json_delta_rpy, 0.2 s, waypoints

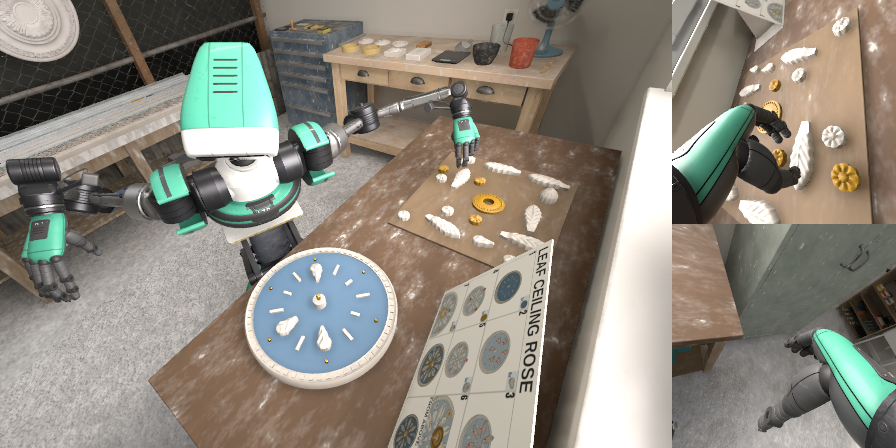R 284 -414 1021, -2 2 -100, 93 -36 -2, 96, tips 15 -12 123, 21 106 124, 4 107 126, -12 107 121, -28 104 102. L 270 680 887, 7 11 -99, -85 53 0, 42, tips 15 -18 124, 24 -75 126, 7 -75 125, -10 -40 66, -21 -39 59. Base. Camera 919 -79 1486, -68 28 -68, 46 88 -10

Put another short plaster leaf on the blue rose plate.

{"right": {"position": {"x": 0.2, "y": 0.0, "z": -0.1}, "thumb": {"thumb_x": -0.1, "thumb_y": 0.2, "thumb_z": 0.1}, "index": {"index_x": 0.0, "index_y": -0.3, "index_z": 0.1}, "middle": {"middle_x": 0.0, "middle_y": -0.2, "middle_z": 0.0}, "ring": {"ring_x": 0.1, "ring_y": -0.1, "ring_z": 0.0}, "little": {"little_x": 0.0, "little_y": -0.6, "little_z": 0.4}}, "left": {"position": {"x": -20.9, "y": 49.3, "z": -0.3}, "rotation": {"roll": 0.4, "pitch": 0.2, "yaw": 5.5}, "thumb": {"thumb_x": 0.1, "thumb_y": 0.2, "thumb_z": 0.0}, "index": {"index_x": 0.0, "index_y": -0.4, "index_z": 0.0}, "middle": {"middle_x": 0.0, "middle_y": 0.3, "middle_z": -0.1}, "ring": {"ring_x": 0.0, "ring_y": 0.0, "ring_z": -0.5}, "little": {"little_x": 0.3, "little_y": 0.0, "little_z": 0.1}}, "base": {"forward": -0.1, "left": 0.1, "turn_left": 0.0}}
